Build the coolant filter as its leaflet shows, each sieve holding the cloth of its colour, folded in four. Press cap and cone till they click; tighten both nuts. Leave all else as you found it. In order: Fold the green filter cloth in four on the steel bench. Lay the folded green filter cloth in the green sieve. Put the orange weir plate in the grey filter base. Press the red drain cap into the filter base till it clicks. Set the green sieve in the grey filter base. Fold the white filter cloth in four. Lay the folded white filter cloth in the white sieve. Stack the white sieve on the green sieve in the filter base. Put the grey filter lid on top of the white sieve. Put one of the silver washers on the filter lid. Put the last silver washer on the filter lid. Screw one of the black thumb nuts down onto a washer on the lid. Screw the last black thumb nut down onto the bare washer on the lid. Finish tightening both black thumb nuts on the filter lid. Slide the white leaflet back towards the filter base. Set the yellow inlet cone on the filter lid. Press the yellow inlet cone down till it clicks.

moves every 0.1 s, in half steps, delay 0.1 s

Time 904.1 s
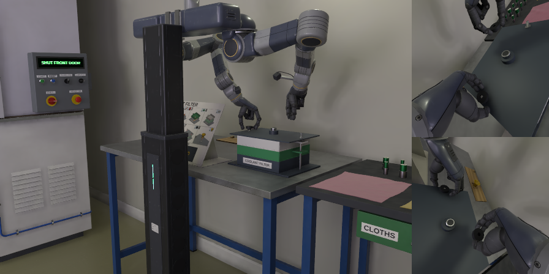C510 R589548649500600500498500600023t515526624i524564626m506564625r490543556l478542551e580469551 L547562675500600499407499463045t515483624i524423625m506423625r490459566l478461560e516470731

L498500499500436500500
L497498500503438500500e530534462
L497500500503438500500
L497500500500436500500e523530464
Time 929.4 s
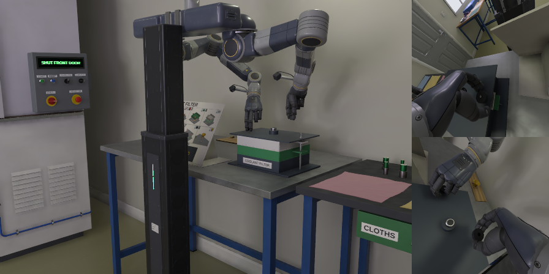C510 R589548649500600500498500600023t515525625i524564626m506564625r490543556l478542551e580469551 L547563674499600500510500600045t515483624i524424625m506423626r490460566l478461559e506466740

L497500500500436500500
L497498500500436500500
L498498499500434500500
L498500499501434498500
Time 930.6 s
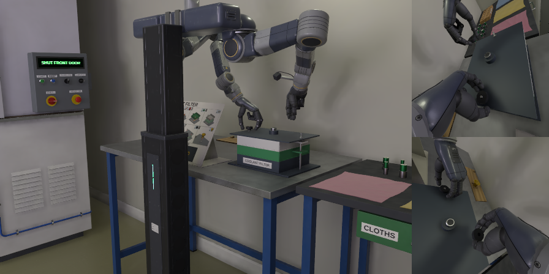C510 R589548649500600500498500600023t515525625i524564626m506564625r490543556l478542551e580469552 L547563674500600499401500515045t515483624i524424625m506423626r490460566l478461559e513451728

L496500502500434500500e520574510
L497500500500434500500
L498500499503434500500
L498500499503434500500e534542463
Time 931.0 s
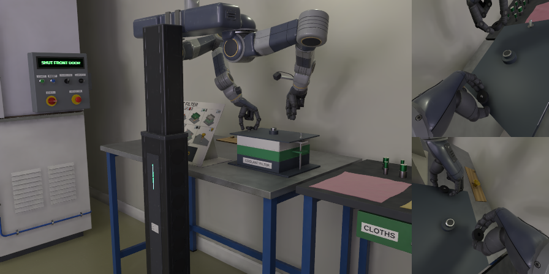C510 R589548649500600500498500600023t515525625i524564626m506564625r490543556l478542551e580469551 L547563675499600499406499466045t515483624i524424625m506423626r490460566l478461559e517466729

L498498499501434498500
L498498499500436500500e524530466
L499500502500436500500
L499500502500434500500e517530472
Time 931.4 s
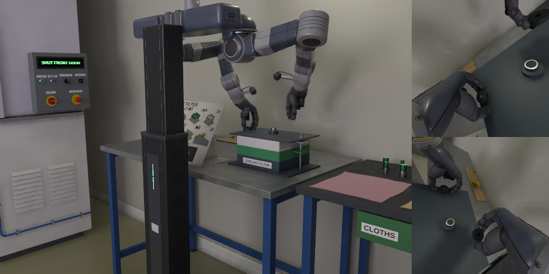C510 R589548648500600500498500600023t515525625i524564626m506564625r490543556l478542551e580469551 L547563674499600499434499425045t515483624i524424625m506423626r490460566l478461559e524474721

L497500500502438501500e516518470
L497498498502464501500
L498498499501488498500
hold
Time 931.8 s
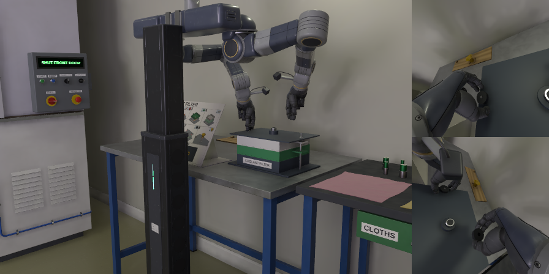C510 R589548649500600500498500600023t515525625i524564626m506564625r490543556l478542551e580469551 L547563674499600500470500405045t515483624i524424625m506423626r490460566l478461559e527479716

hold
hold
hold
Lt500495500i500505500m500506500
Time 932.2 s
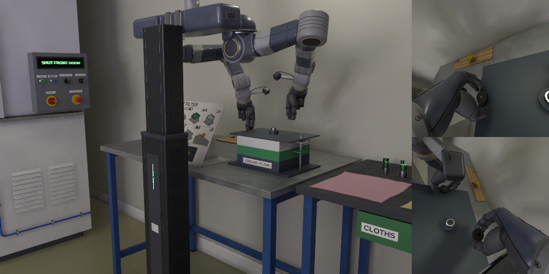C510 R589548649500600500498500600023t515525625i524564626m506564625r490543556l478542551e580469552 L547563674500600500471500404045t515483624i524424625m506423626r490460566l478461559e527479716

hold
Lt500495500i500505500m500506500
Lt500496500i500505500m500506500
Lt500496500i500505500m500506500
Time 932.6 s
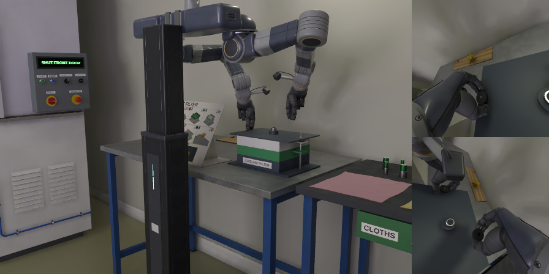C510 R589548649500600500498500600023t515525625i524564626m506564625r490543556l478542551e580469551 L547563674500600500471500404034t515478624i524429625m506429626r490460566l478461559e527479716

Lt500496500i500505500m500506500
Lt500496500i500505500m500506500
Lt500501500i500505500m500506500
Lt500499500i500501500m500502499
Lt501488497i499505498m500505497r500500499l501500499
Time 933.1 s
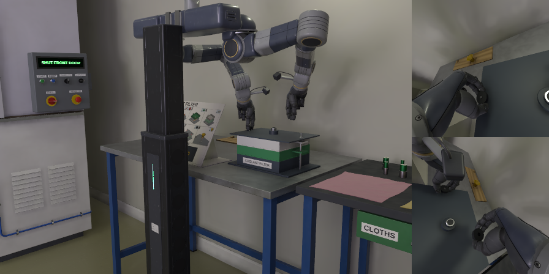C510 R589548649500600500498500600023t515525625i524564626m506564625r490543556l478542551e580469551 L547563675500600500471500404026t515477625i524435626m506436626r490460566l478461559e527479716

L496500499t502476493i498509497m500509495r500500497l501500497
Lt503469490i498513496m500513494
Lt503471490i498513496r500500497
Li498514495m499514494r500500497l501500498
Ll501499498
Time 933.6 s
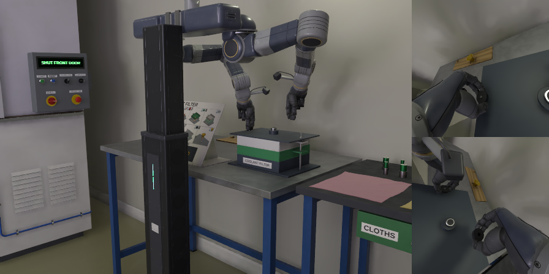C510 R589548648500600500498500600023t515525625i524564626m506564625r490543556l478542551e580469551 L547563674500600500471500404022t515473624i524435625m506437625r490460563l479461556e527479716

Lr500500497l500499498
Lr500500497l500500498
L497498500500508500500
L497500500500524500500r500499497l500499498
L497500500500526500500e497482508
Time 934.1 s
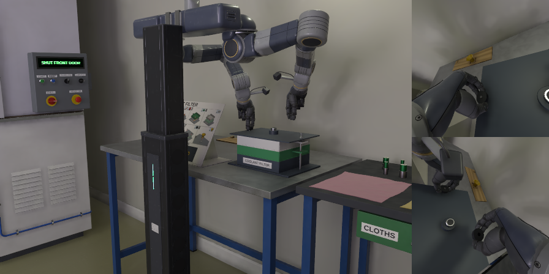C510 R589548649500600500498500600023t515525625i524564626m506564625r490543556l478542551e580469551 L547563674500600500468500405022t515473624i524435625m505437625r490460559l479460553e527479716

hold
hold
Lt501472490m500512495r499499499l500499499
hold
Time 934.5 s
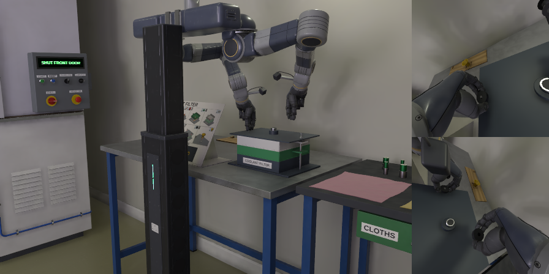C510 R589548649500600500498500600023t515525625i524564626m506564625r490543556l478542551e580469552 L547563674500600500458500409022t516473624i524435625m505438625r490459557l479459552e526477717

L497500500500514500500
L497500500500536500500r500499499
L497500500498552499500e487472520
L497500500498558499500
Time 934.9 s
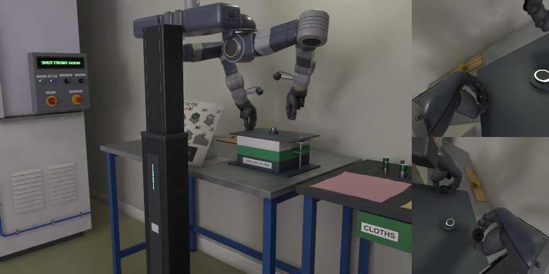C510 R589548649500600500498500600023t515525625i524564626m506564625r490543556l478542551e580469552 L547563674499600500442500418022t516473624i524435625m505437625r490458556l478458551e525475718

L497500500500558500500
L497500500500558500500e477468530
L497500500500556500500
L497500500500556500500e472468529
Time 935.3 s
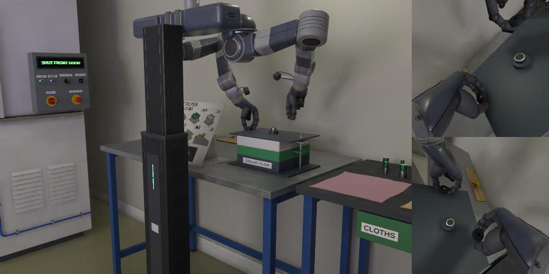C510 R589548649500600500498500600023t515525625i524564626m506564625r490543556l478542551e580469552 L547563674499600500413499452022t516473624i524435625m505437625r490457556l478458551e521468724

L496500499498558499500e464482540
L496500499498558499500e456496550
L494500501500544500500
L494500501500520500500
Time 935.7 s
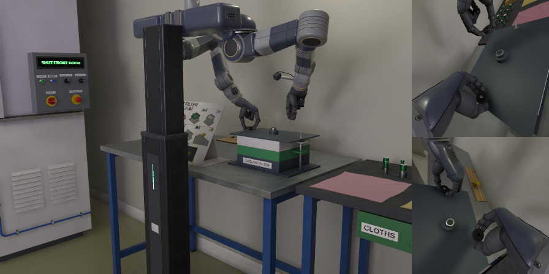C510 R589548649500600500498500600023t515525625i524564626m506564625r490543556l478542551e580469551 L547563674500600500400500492022t516473624i524435625m505437625r490457556l478458551e514464733

hold
hold
hold
L496500499498524499500e478500521
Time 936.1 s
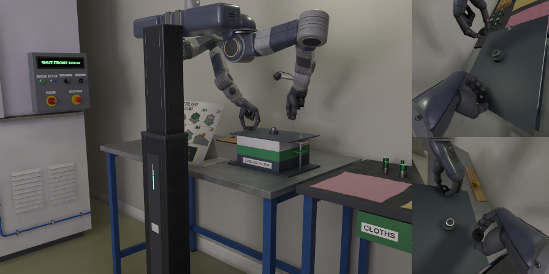C510 R589548648500600500498500600023t515525625i524564626m506564625r490543556l478542551e580469551 L547563674500600500400500497022t516473624i524435625m505437625r490457556l478458551e512463735

L496500499498548499500e462494536
L497500500500556500500
L497500500500558500500
L496500499500558500500
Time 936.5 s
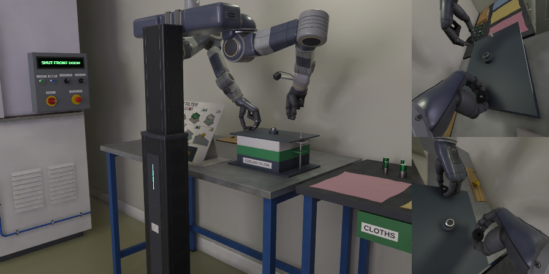C510 R589548649500600500498500600023t515525625i524564626m506564625r490543556l478542551e580469551 L547563674500600500405500531022t515473624i524435625m505437625r490457556l478458551e506461739

L496500499500558500500
L496500502499558502500t501473490i498515495r500499500
L496500502497558500500
L494500501498556499500
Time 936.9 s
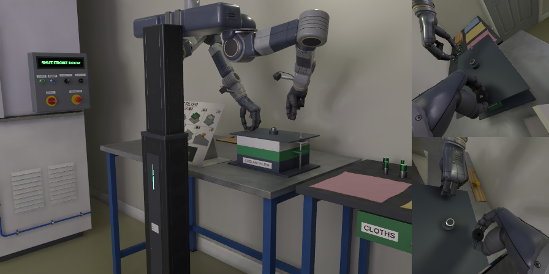C510 R589548649500600500498500600023t515525625i524564626m506564625r490543556l478542551e580469551 L547563674500600500427500569022t515472624i524435625m505437625r490457556l478458551e505453737

L494500501500552500500
L496500502500534500500e511494486
hold
hold
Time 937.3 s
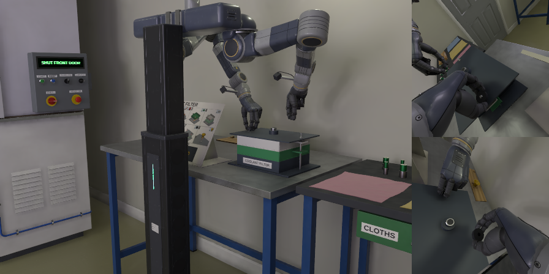C510 R589548648500600500498500600023t515525625i524564626m506564625r490543556l478542551e580469551 L547563674500600499452500588022t514472624i524435625m505436626r490457556l478458551e507450734

hold
L497500500500524500500m500515494e507508498
L497498500500548500500e510518500
L497498500500556500500e508526506
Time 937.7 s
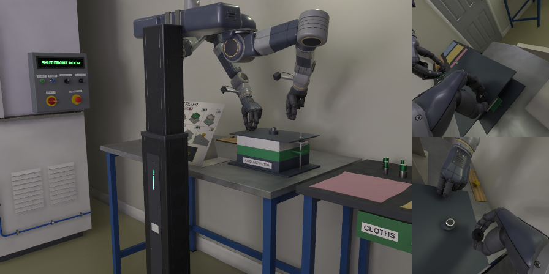C510 R589548649500600500498500600023t515525625i524564626m506564625r490543556l478542551e580469551 L547563674500600499464501593022t514472624i524435625m505436626r490457556l478458551e507451734

L496500499500556500500e507536511
L496498499500556500500e506546515
L496500502500558500500e512544507
L496500502500558500500e520544498
